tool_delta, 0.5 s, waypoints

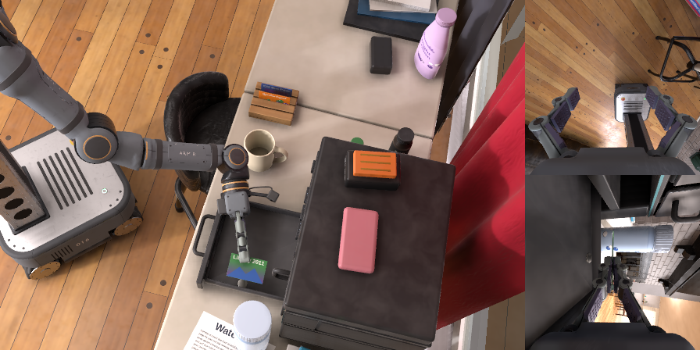R -10 1406 450, 14 26 -96, -7 -96 -27, 1. L -246 1369 1403, 0 100 0, 52 0 -85, 106. Camera 1499, 2 91 42, 100 -2 0

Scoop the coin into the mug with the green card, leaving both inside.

R499502500541500516499 L500500500500500500500
